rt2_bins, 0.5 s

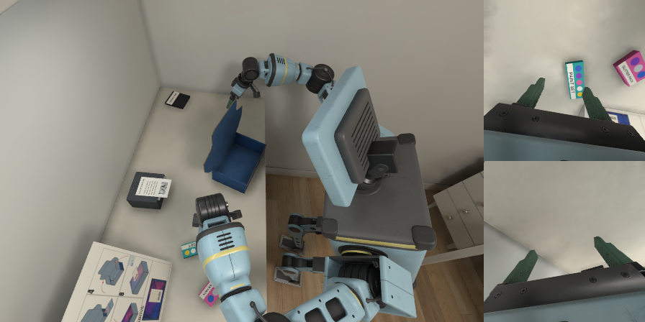R 636 -436 98, 27 -7 -96, 21 98 -1, 110. L 540 212 95, 8 3 -100, -22 98 1, 73. Base. Camera 447 406 863, 6 -55 -83, -96 -27 11

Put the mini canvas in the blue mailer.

0 201 112 117 123 104 125 1 139 174 116 128 118 149 86 128 128 128
